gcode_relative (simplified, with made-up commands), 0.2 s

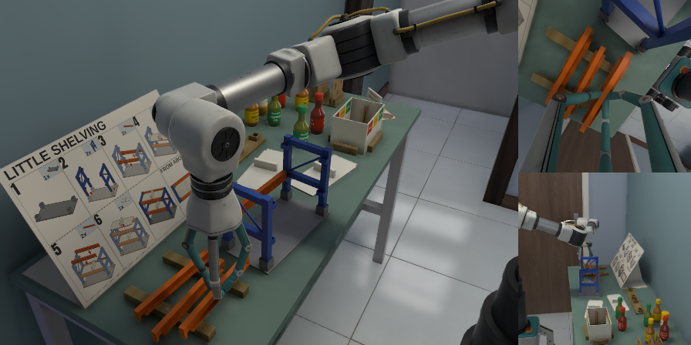R 458 189 57, 0 0 -100, -100 -2 0, 7, tips 0 -13 200, 5 6 198, -6 6 198. Base. Camera 126 614 636, 43 -72 -55, -86 -51 0

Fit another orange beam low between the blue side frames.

G91 G1 X-0.6 Y-0.2 Z46.8 A0.1 B0.0 C-0.2 S0.0
M100 (index) -1.8 0.7 -0.5
M100 (middle) 1.0 1.2 -0.1
